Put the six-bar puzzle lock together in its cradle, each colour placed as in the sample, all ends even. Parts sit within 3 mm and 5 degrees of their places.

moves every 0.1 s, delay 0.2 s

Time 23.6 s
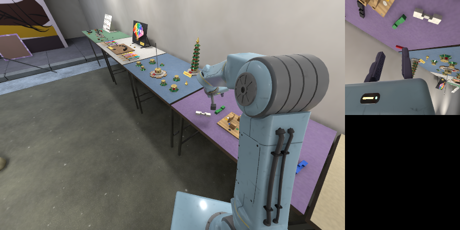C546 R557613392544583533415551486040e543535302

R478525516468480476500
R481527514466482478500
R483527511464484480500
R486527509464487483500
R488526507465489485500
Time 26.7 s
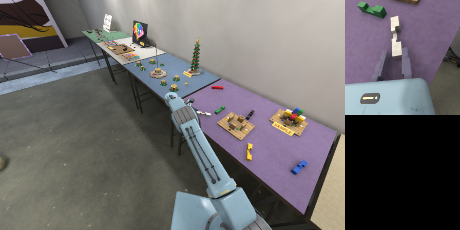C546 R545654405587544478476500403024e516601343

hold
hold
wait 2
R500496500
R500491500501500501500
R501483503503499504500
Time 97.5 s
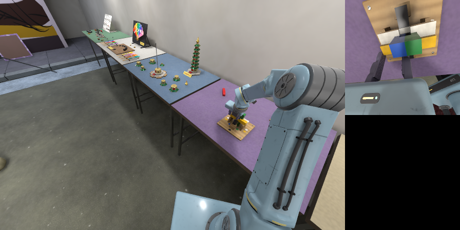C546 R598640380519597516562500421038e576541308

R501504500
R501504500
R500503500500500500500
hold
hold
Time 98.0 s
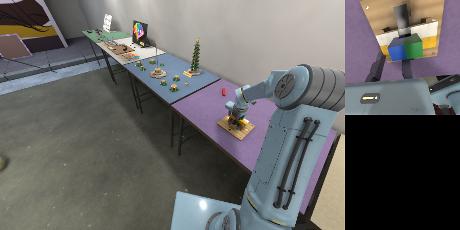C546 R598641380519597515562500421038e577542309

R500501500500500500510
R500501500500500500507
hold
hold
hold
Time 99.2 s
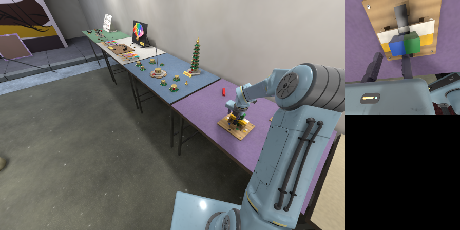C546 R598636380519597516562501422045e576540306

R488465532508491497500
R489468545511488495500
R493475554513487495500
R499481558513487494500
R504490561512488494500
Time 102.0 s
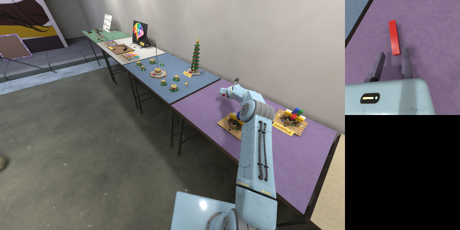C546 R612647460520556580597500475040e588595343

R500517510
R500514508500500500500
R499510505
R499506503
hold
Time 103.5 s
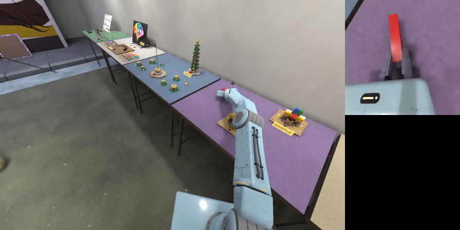C546 R611656465519556581597500477018e588609346

R499492499
R494481496499501501500
R488473490498502503500
R479470480496504506500
R473470470493506509500e482436484
R471474461493507509500e477435480
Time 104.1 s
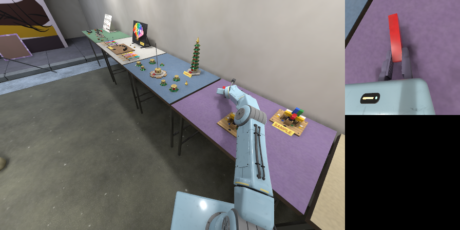C546 R607648462519558579597503475018e585593343

R472478454493508508500
R472482448493508506500
R473485445493509505500
R475488442495509503500
R477491442496509502500
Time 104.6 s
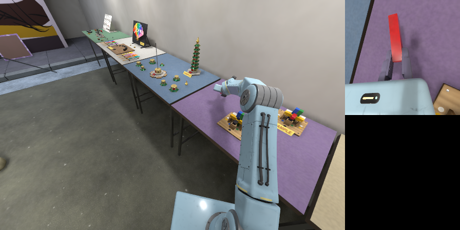C546 R592635438521570569591512461018e570560329

R479493442496510501500
R482495445496510500500
R484497447497509499500
R487498453498508498500
R489499458499508497500
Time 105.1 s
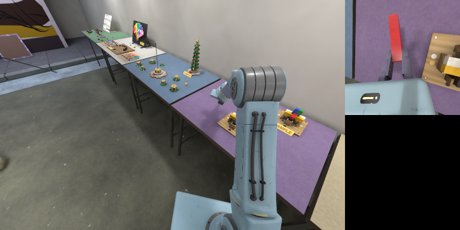C546 R582631407530575559582511444018e546542313

R491500460500508496500
R493502464500508496500
R495503466500508495500
R496503465501509494500
R500505465502511492500
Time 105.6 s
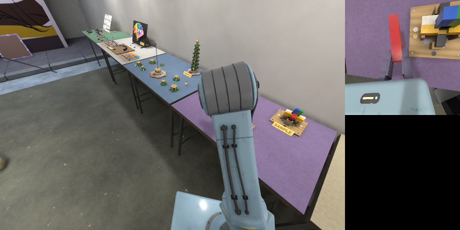C546 R578631384543573553573506432018e522541303

R505507463504513490500
R507507466505513489500
R509507476504511490500
R509506486503508493500
R505504494
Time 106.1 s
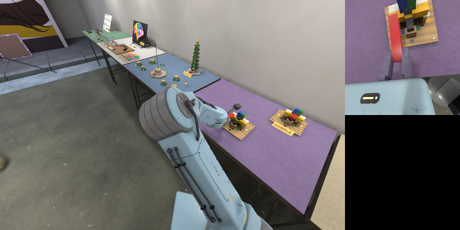C546 R579633367562563547559501420018e497554300

hold
R500500500500500499500
hold
hold
hold
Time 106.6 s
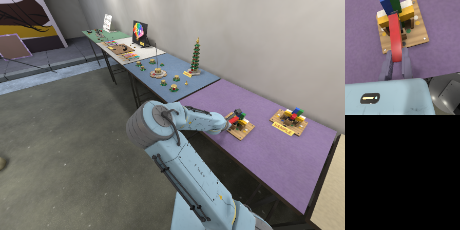C546 R581635363569557544554500416018e489563302

R503507501
R506513502
R507512503
R506507504
R506504504
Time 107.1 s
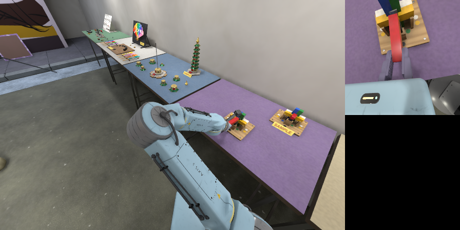C546 R583637364570557544554500416018e488566304

R505502504
R502501504
R500501503
R502501501500499500500
R504501500500497500500
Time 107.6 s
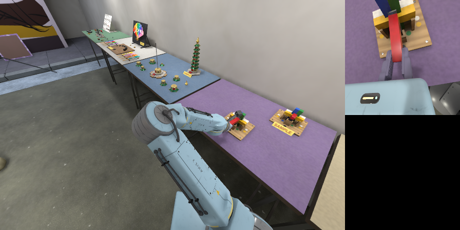C546 R585640366570557544554500416018e490569309

R505501499500497500500
R505501499500498500500
R504500501
R503500502
R502500502
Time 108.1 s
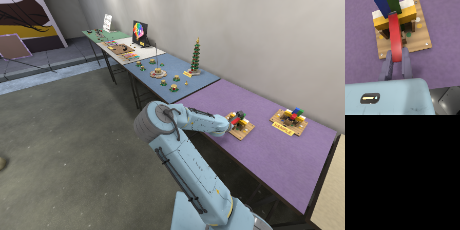C546 R587640366568557547557500418018e491570311

R501500502500499500500
R503500501500497500500
R505500500500496500500
R506499501500496500500
R507499502500497500500
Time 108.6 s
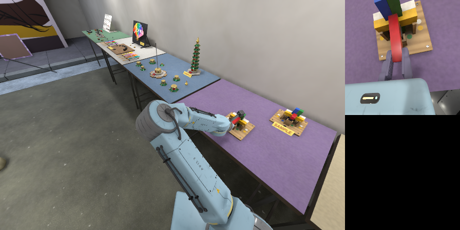C546 R589640367567557548558500419018e491570312

R507500503
R506500504
R505500505
R506500505
R507500505
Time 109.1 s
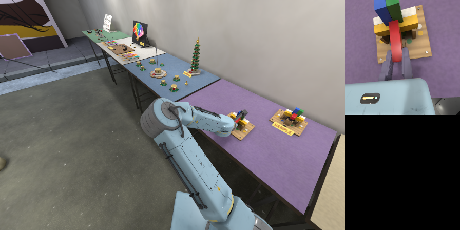C546 R592640368565557551562500421018e495570315

R508500506501500499500
R508500507
R510500508
R510500507
R509500507
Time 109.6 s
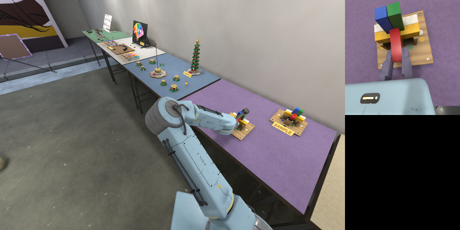C546 R596640372565556551562500421018e498572319

R507500506
R505500504
hold
hold
hold
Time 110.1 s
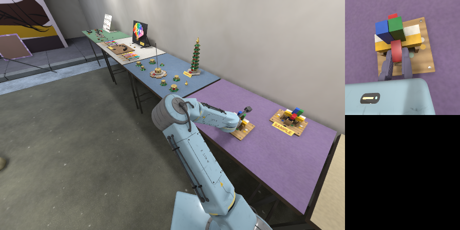C546 R600640375565556551562500421018e501572322

R500499500500500500512
hold
hold
hold
R499500499
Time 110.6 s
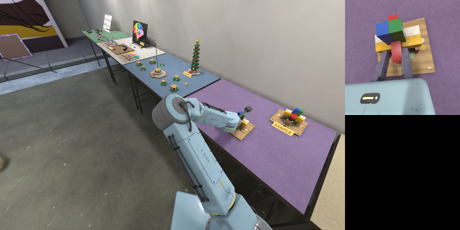C546 R600640375565556551562500421030e501572322

R498499497
R495494494
R491489491
R488480488500500500520
R487469489
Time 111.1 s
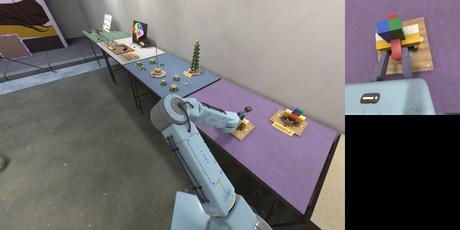C546 R599638373565556551562500421030e500571320

R487461490
R489458491
R492463493
R495474496
R497486498
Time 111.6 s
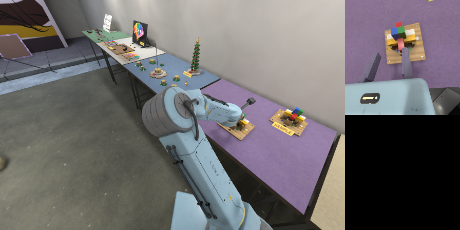C546 R592620367565556551562500422050e501553302

R499494499
hold
hold
hold
hold
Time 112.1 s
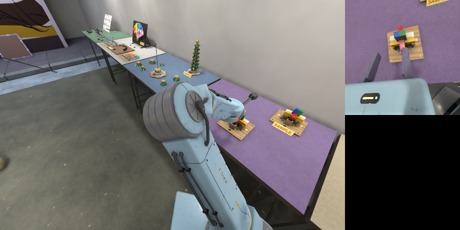C546 R591614366565556551562500422050e504546295

hold
hold
hold
hold
hold
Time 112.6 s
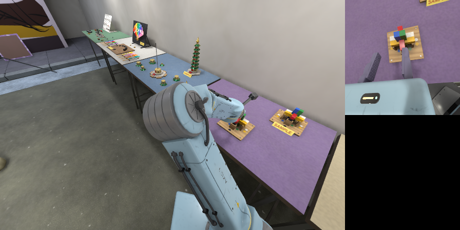C546 R591614366565556551562500422050e504546295

done
